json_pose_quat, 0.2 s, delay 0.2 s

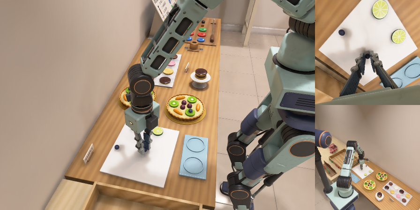R 492 281 41, 0 0 -100, -49 -87 0, 17. Base. Camera 336 775 678, 16 -74 -65, -97 -22 1
{"arm": {"position": [0.492, 0.281, 0.041], "rotation": [0.002, 0.967, -0.254, -0.001], "gripper": 0.017}, "base": [0.000, 0.000, 0.000]}

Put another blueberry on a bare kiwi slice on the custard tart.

{"arm": {"position": [0.480, 0.230, 0.081], "gripper": 0.016}}
